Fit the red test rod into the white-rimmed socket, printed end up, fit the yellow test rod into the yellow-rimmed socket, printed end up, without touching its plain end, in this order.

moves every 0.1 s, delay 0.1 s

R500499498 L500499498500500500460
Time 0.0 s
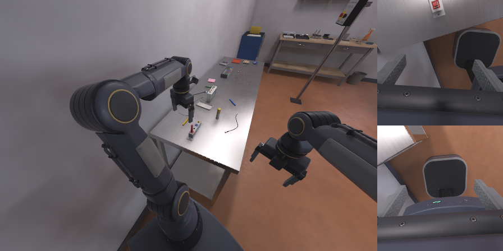C545 R573609303500600500566500425110e575536226 L494601372500600500566500425110e463535300

L501501499502499498460
L502505500505497496460
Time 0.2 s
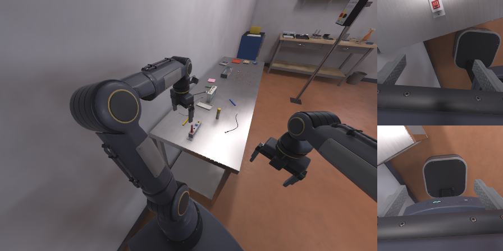C545 R573609303500600500566500425110e575536226 L494602372501600501566500425101e463535300

L504511502510493492460
L508518504516490488460
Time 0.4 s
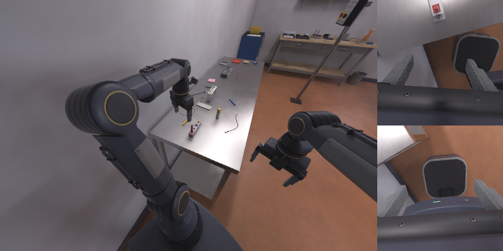C545 R573609303500600500566500425110e575536226 L495604373506600507570501428072e462535297

L510523506521488485460
L511527507523486482473
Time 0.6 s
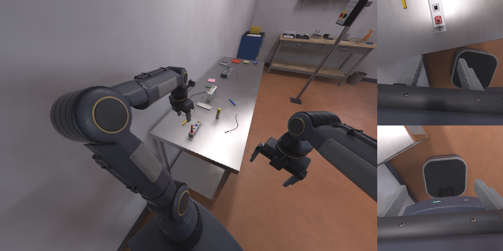C545 R573609303500600500566500425110e575536226 L497609375515596523576504435043e460535291

R500500499 L511530508524485482500
L510530507522486483500
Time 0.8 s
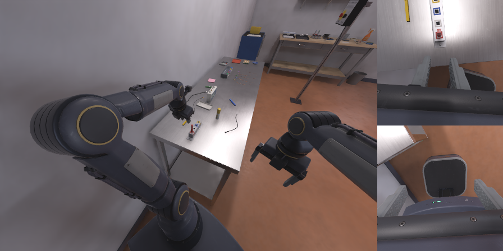C545 R573609303500600500566500425110e575536226 L500616377524588541583503444030e458535286

L507525504517490487500
L505518502512493491500
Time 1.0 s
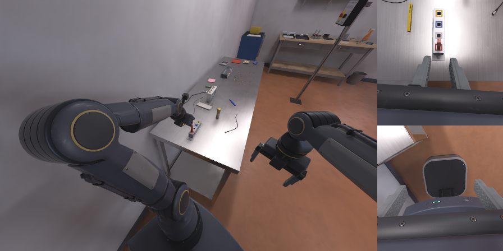C545 R573609303500600500566500425110e575536227 L501622378529579554587501451030e458535285

L503512500507496495500
L501506499
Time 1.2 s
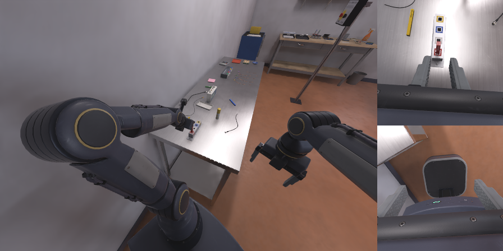C545 R573609303500600500566500425110e575536226 L502625378530575559589500455030e459535285

L500501499501500499500
hold
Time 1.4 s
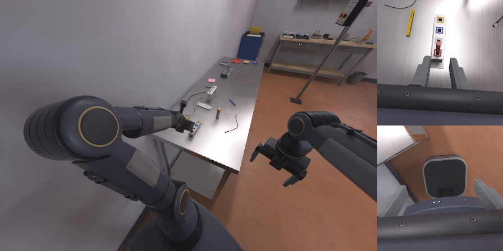C545 R573609303500600500566500425110e575536226 L502625378530574559589500455030e459535286

hold
hold
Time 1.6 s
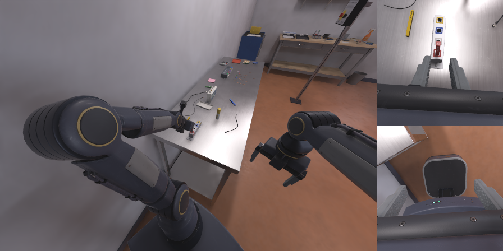C545 R573609303500600500566500425110e575536226 L502625379531574560589500455030e459535286

hold
hold
L500498498
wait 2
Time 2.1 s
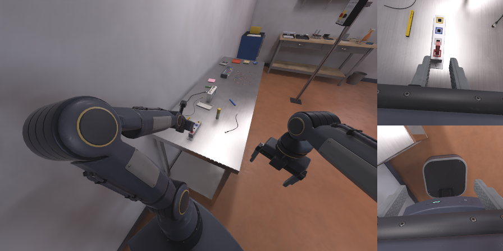C545 R573609303500600500566500425110e575536226 L502625378531574560589500455030e459535286

hold
hold
Le497501500
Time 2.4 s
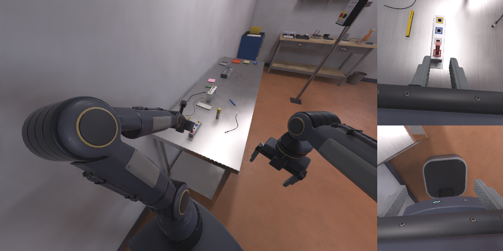C545 R573609303500600500566500425110e575536226 L502625378531574560589500455030e459535285

Le493503501
Le490503502
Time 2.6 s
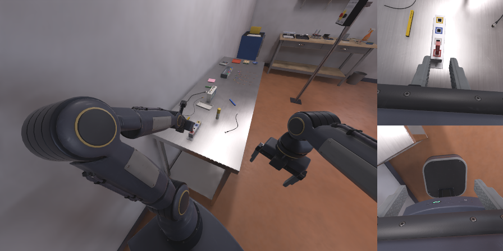C545 R573609303500600500566500425110e575536226 L502625378531574560589500454030e457535286

Le489503502
Le489504502
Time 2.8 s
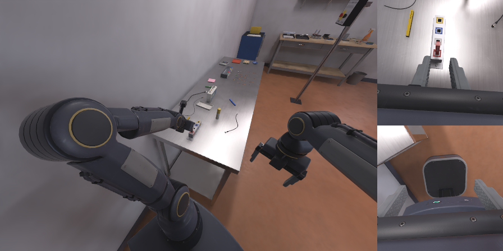C545 R573609303500600500566500425110e575536226 L502625378531574560589500454030e455536286

Le489505502
Le488505502
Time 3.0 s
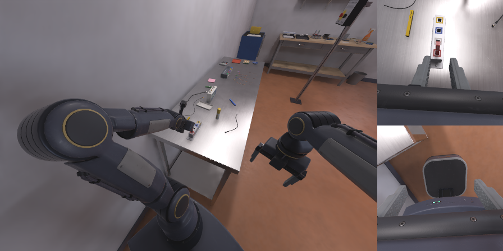C545 R573609303500600500566500425110e575536226 L502625378531574560589500454030e453537287

Le487505503
Le487506503
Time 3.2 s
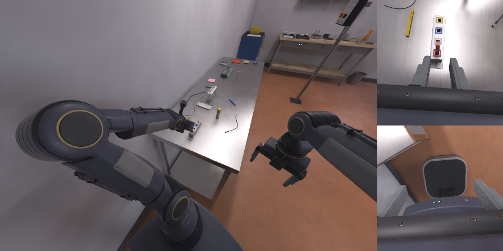C545 R573609303500600500566500425110e575536226 L502625378531574560589500454030e450538287

Le486507504
Le485508504
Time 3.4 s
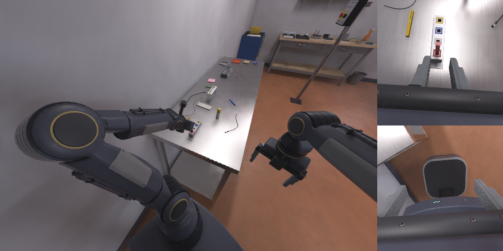C545 R573609303500600500566500425110e575536226 L502625378531574560589500455030e447540288

Le483509505
Le482511506
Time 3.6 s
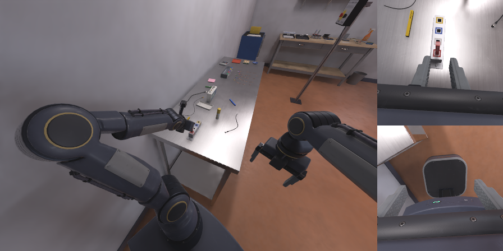C545 R573609303500600500566500425110e575536226 L502625378531574560589500454030e443542289

Le480513507
Le479515508
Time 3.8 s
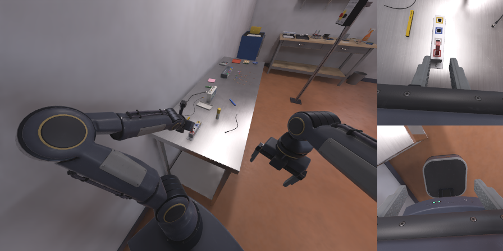C545 R573609303500600500566500425110e575536226 L502625378531574560589500454030e439544291

L500501500e483512510
L501506503e499502511
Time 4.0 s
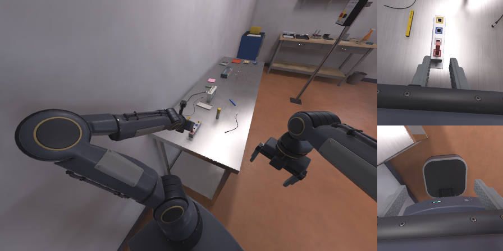C545 R573609303500600500566500425110e575536226 L502625379531574560589500455030e435547293

L503512508e518490513
L505519513e536481518
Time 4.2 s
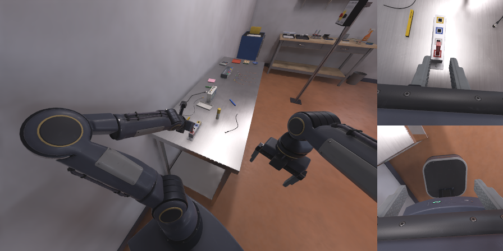C545 R573609303500600500566500425110e576536226 L503628380531574560589500454030e439545295

L507523515e551476523
L507524516e565476525
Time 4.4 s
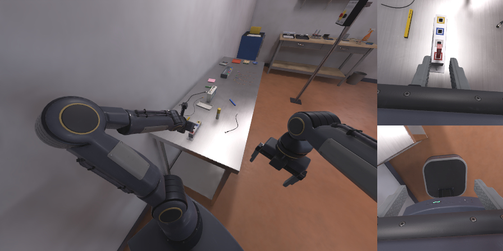C545 R573609303500600500566500425110e575536226 L504633384531574559589500455030e449540300

L506522516
L506518515e580488522
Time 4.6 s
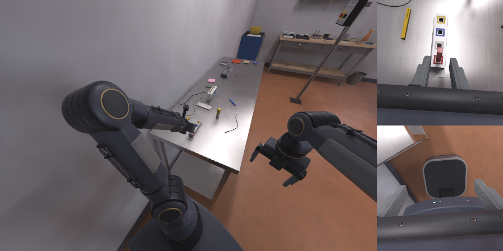C545 R573609303500600500566500425110e575536226 L506638388530574560589500455030e465536305

L506516513e569497521
L505513510500500500500e547503518
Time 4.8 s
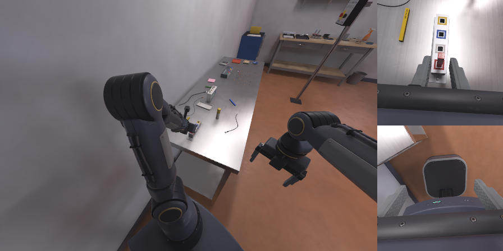C545 R573609303500600500566500425110e575536226 L507642391531574559589500454030e481535310

L502510507e529505514
Le514503507
